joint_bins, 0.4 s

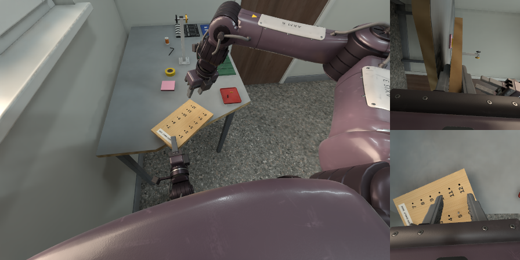R joints 99 45 -94 99 -73 1 -49, 556 -150 144, 26 20 -94, 26 -96 -13, 43. L joints -16 8 -60 104 56 8 -96, 419 -18 38, 100 -6 -2, 2 -2 100, 16. Torso joints 628. Camera 121 -21 566, 52 -15 -84, -29 -96 0

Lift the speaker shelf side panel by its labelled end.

148 128 108 118 133 146 131 73 158 145 136 144 100 101 116 0 128
